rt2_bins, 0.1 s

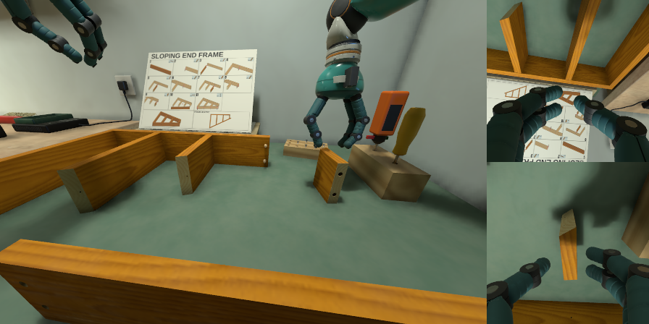R 540 -194 129, -21 0 -98, 0 -100 0, 41, tips 0 -29 146, 12 29 147, -12 29 146. L 524 273 288, 57 1 -82, 0 100 1, 13, tips 0 16 145, 12 -14 147, -12 -14 146. Base. Head 0 25. Camera 199 0 235, 91 0 -42, 0 -100 0

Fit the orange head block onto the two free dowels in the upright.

0 127 128 125 128 128 128 171 128 128 128 128 128 128 128 128 128 128 128 128 128 128 128 229 128 128 128 128 128 128 128 128 128 128 128 128 128 128
